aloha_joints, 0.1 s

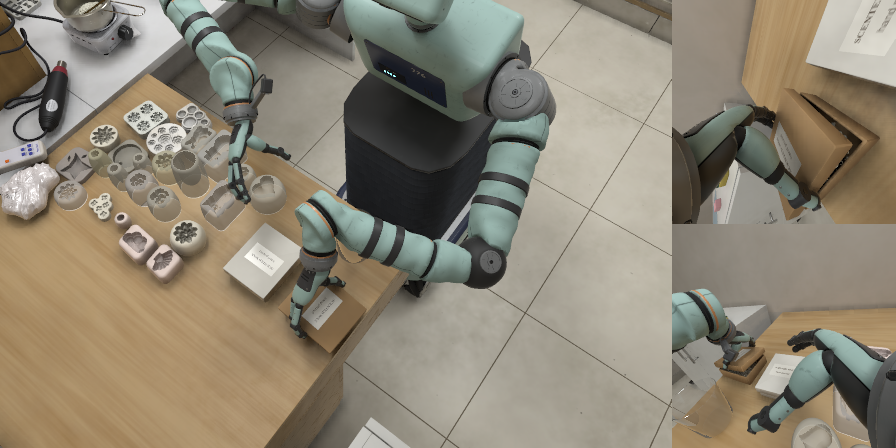R joints 96 87 -72 137 54 -35 134, 513 -75 159, 0 82 -57, 100 0 0, 81, tips 12 -19 99, 18 97 100, 3 97 101. L joints 83 39 -46 98 87 -139 96, 626 136 52, -9 41 -91, -99 7 13, 81, tips 13 20 98, 18 -96 99, 4 -96 101. Torso joints 83. Camera 876 373 1031, -37 -29 -88, -61 80 -1
[1.455, 0.680, -0.810, 1.711, 1.513, -2.428, 1.671, 1.00, 0.013, 0.020, 0.098, 0.018, -0.096, 0.099, 0.004, -0.096, 0.101, 1.680, 1.514, -1.263, 2.395, 0.941, -0.616, 2.336, 1.00, 0.012, -0.019, 0.099, 0.018, 0.097, 0.100, 0.003, 0.097, 0.101, 0.083]

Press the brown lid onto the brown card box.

[1.457, 0.674, -0.823, 1.712, 1.522, -2.444, 1.699, 1.00, 0.014, 0.014, 0.100, 0.017, -0.090, 0.101, 0.003, -0.093, 0.102, 1.680, 1.514, -1.263, 2.395, 0.940, -0.616, 2.336, 1.00, 0.013, -0.020, 0.098, 0.018, 0.098, 0.100, 0.003, 0.097, 0.101, 0.083]
